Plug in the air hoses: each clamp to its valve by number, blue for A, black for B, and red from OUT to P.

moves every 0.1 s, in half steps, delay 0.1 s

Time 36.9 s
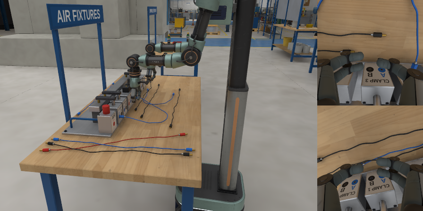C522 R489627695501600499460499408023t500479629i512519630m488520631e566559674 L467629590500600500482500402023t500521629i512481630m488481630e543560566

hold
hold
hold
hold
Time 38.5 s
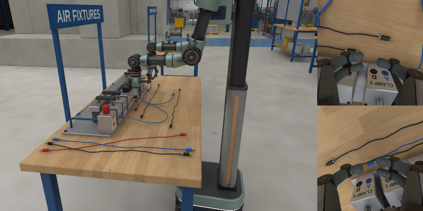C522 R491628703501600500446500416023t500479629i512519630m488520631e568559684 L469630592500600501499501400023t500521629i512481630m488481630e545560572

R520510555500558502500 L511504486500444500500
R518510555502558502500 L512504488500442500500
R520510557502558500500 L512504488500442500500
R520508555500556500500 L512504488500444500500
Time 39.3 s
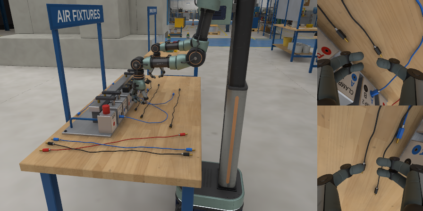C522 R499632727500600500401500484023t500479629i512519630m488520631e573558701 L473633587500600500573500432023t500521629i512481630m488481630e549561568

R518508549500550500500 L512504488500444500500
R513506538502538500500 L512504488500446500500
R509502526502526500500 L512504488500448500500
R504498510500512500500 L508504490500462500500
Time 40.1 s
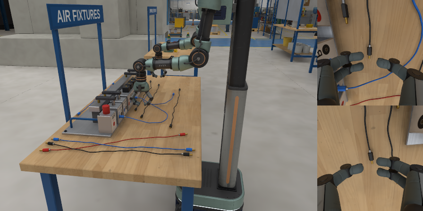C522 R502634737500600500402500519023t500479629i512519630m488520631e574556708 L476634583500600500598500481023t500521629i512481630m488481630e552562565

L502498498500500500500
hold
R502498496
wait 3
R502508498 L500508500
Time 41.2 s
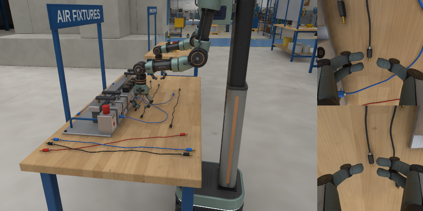C522 R502640737500600500401500516023t500479629i512519630m488520631e572555708 L476640583500600500598500480023t500521629i512481630m488481630e551562565

R500550498500494500500 L500552500
R502540500500496500500 L500540500
R502532500 L502530498
R502518500 L502518498
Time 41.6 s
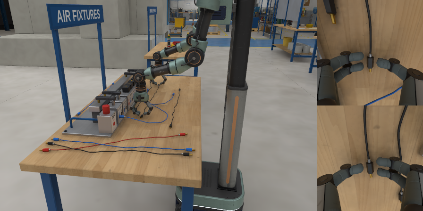C522 R502650737500600500401500512023t500479629i512519630m488520631e566554706 L475650583501600500598499479023t500521629i512481630m488481630e547561566

R502508498 L502510498
hold
R502500498
hold
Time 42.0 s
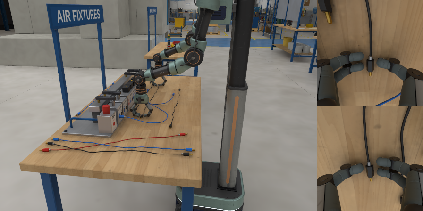C522 R502652737500600500401500512023t500479629i512519630m488520631e564554706 L475652583500600500598500479023t500521629i512481630m488481630e546561567

L502500500
hold
hold
Rt500504500i500496500m500496500 Lt500496500i500504500m500504500
Ri500495500m500495500 Li500505500m500505500
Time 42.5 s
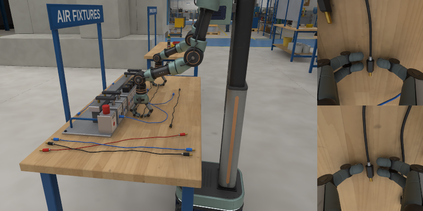C522 R502652737500600500401500512023t500479629i512519630m488520631e564554706 L475652583500600500598500479023t500521629i512481630m488481630e546561567

Rt500504500m500495500 Lt500496500i500505500
Rt500503500i500495500m500495500 Lt500497500i500505500m500505500
Rt500503500i500495500m500495500 Lt500497500i500505500m500505500
Rt500503500i500495500m500495500 L502498498t500497500i500505500m500505500
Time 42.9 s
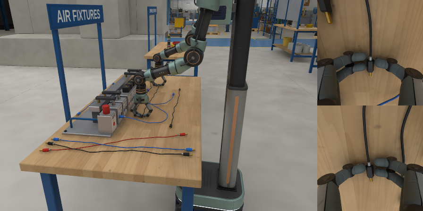C522 R502652737500600500401500512014t500483629i512514630m488515631e564554706 L475652583500600500598500479014t500516629i512486631m488486630e546561567

Rt500498500i500495500m500500499 Lt500501500i500505500m500499500
Ri500495500m500501500 Lt500501500i500501500m500501500
Rt500500499i500500499m500499500 Lt500491494i500507496m500508496
Rt500512494i500494496m500491496 Lt500480486i500514490m500516490
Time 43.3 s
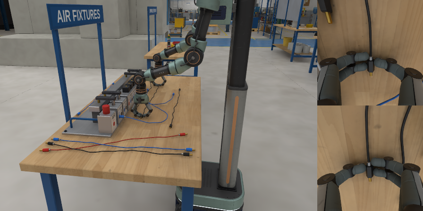C522 R502652737500600500401500512011t500483630i512509631m488513630e564554706 L475652583500600500598500479011t500516630i512490631m488487631e546561567

Rt500521486i500488491m500483490 Lt500475480i500519486m500520486
Rt500525481i500482487m500479485 Lt500478483
Rt500523482i500481487m500479486 Lt500477482i500519487m500520487
Rt500522484i500481488m500479487 Lm500521487
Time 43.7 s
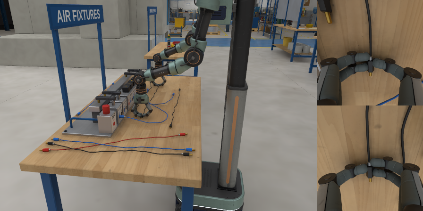C522 R502652737500600500401500512006t500487628i512508629m488511630e564554706 L475652583500600500598500479005t500513628i512491629m488489629e546561567

Rt500523483
Rt500523482i500480487m500478487 Lt500476481i500520487m500522487
Rt500524481
R502498500 L502498500
R502494500 L502494500i500521486m500523486
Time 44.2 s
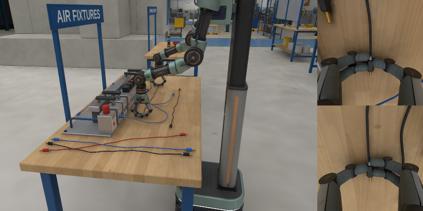C522 R502652737500600500401500512005t500488629i512508630m488511630e564553706 L475652583500600500598500479005t500512629i512491630m488490630e546561567

R502486498i500479485m500477485 L502486500
R502472496 L502468502
R502458494 L502454506500502500500t500475479i500522485m500523484
R502448490 L504442508
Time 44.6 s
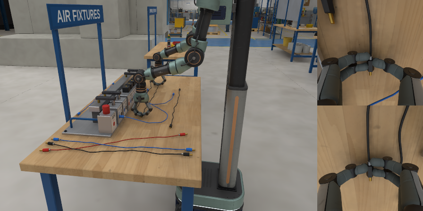C522 R501650737500600500401500512004t500488629i512508630m488510630e566554706 L475649583500600500598500479005t500512629i512492631m488490631e548561566

R502444486500498500500 L504440510500504500500
R499448478498492500500 L500446508498514500500
R495456468496484502500 L498458504496526500500
R490470452494472504500 L496472496494538500500
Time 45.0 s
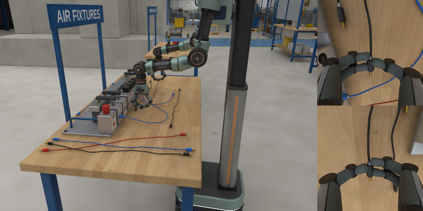C522 R502639734500600500400500510004t500488629i512508630m488510630e572556706 L476638585500600499597500474005t500512629i512492631m488490631e551562567

R490480438492462504500 L494480492492548500500
R490488432492456504500 L492486490490554498500
R488490432492456506500 L492488490490554498500
R488492430490454508500 L492488490492554496500
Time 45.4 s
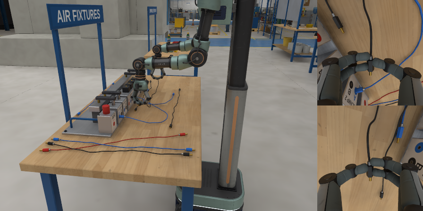C522 R499634722497600495401497485004t500488629i512508630m488510630e575558701 L474633584499600494583497445005t500512629i512492631m488490631e551562569

R488492432490454508500 L492486490492552496500
R488492430492452510500 L492486490490552496500
R488492430492452512500 L494486490490552496500
R490492430492454512500 L494486490492552494500
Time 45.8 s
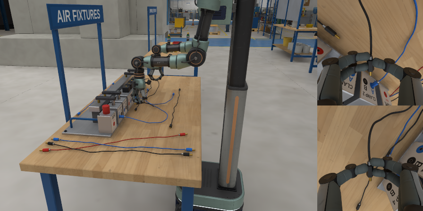C522 R496633708494599487412489453004t500488629i512508630m488510630e575560694 L472631582498599488556491418005t500512629i512492631m488490631e550561570

R488490430494454512500 L492486490490554492500
R488490430494454512500 L492486490490554492500
R488492430495456514500 L494486490490552492500
R490494432495458514500 L494486490490550492500
